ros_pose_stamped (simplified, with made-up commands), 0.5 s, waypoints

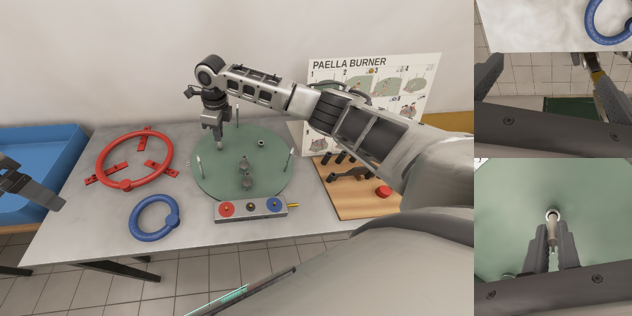R 523 -130 928, 0 0 -100, 81 -59 0, 11. L 366 254 1066, 0 0 -100, -50 -87 0, 110. Base. Head -22 52. Camera 110 -28 1340, 58 -23 -78, -37 -93 0
right_pose: {position: {x: 0.5234, y: -0.1299, z: 0.9279}, orientation: {x: -0.892, y: -0.453, z: 0.003, w: 0.000}}
right_gripper: {position: 0.0110}
left_pose: {position: {x: 0.3664, y: 0.2545, z: 1.0658}, orientation: {x: -0.966, y: 0.259, z: -0.001, w: 0.001}}
left_gripper: {position: 0.1100}
base: {forward: 0.0000, left: 0.0000, turn_left: 0.000}
head: {pan: -0.383, tilt: 0.899}

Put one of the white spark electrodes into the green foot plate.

right_pose: {position: {x: 0.5236, y: -0.1299, z: 0.9165}, orientation: {x: -0.892, y: -0.453, z: 0.002, w: 0.000}}
right_gripper: {position: 0.0076}
left_pose: {position: {x: 0.3662, y: 0.2545, z: 1.0657}, orientation: {x: -0.966, y: 0.259, z: -0.001, w: 0.001}}
